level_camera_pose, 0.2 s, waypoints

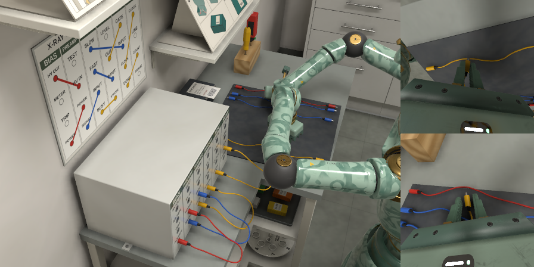R 305 1031 1462, 1 65 76, 100 0 -2, 26. L 287 991 1113, 12 99 11, -69 0 72, 11. Base. Camera 1891, 0 65 76, 100 0 0
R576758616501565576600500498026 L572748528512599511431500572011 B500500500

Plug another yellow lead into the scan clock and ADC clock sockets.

R576758615501565576600500498000 L572748528512599511431500572000
